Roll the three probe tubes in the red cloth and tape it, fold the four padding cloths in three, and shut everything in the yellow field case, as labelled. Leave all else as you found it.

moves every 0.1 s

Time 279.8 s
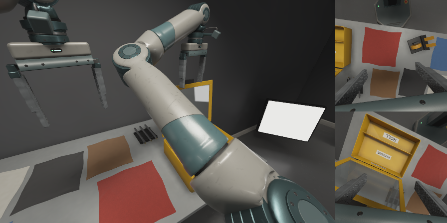C529 R529548402500600500428500431128e477517346 L439547327500600500428500431128e396501257 E456529

R500499498 L500499498
E510507
E535523
E568546
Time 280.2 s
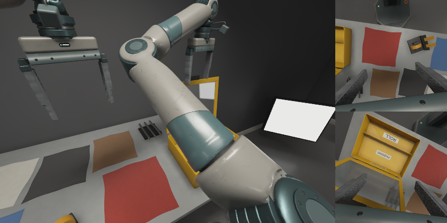C532 R540547400500600500423500436128e485516348 L446546331500600500423500436128e398500264 E460531

E599567
E616578
E614577
E592562
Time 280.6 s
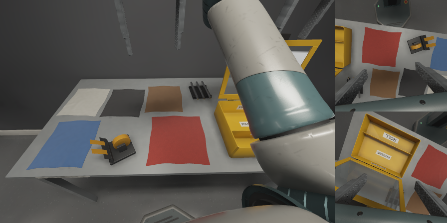C549 R612540367500600500403500476128e539510344 L497539347500600500403500476128e425493307 E486549

E558539
hold
hold
hold
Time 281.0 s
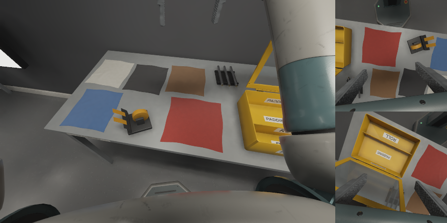C555 R631539351500600500400500491128e555508339 L514537347500600500400500491128e436492319 E494554

hold
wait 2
B500499499
B503493496
B506482489
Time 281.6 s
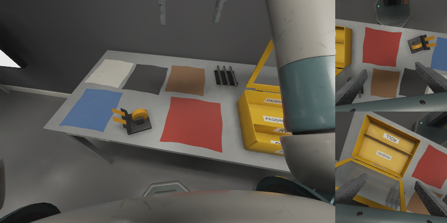C555 R631538350500600500400500491128e556508339 L514537347500600500400500491128e437492319 E494554

B511469481
B514458473
B517448467
B519441463
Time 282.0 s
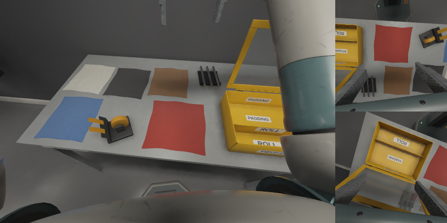C555 R631539350500600500400500491128e552508338 L514537347500600500400500491128e434492316 E494554

B520438461
B520437460
B519438461
B519442463
